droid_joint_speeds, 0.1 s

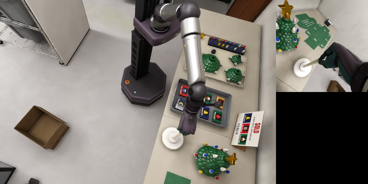R joints 23 50 -8 57 -7 37 22, 690 -346 1125, 2 -1 -100, 71 -70 2, 0, tips 13 40 125, 17 49 125, 7 43 68, -10 41 61, -21 41 55. Torso joints 789. Base. Camera 666 -672 1953, -31 28 -91, 58 81 5

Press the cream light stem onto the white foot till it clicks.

[0.00, 0.01, 0.00, 0.00, 0.00, -0.01, 0.00, 1.00, -0.004, -0.009, 0.007, -0.005, 0.021, 0.015, 0.000, 0.010, -0.001, 0.000, 0.000, 0.000, 0.000, 0.000, 0.000, -0.001, 0.000, 0.000, 0.00]
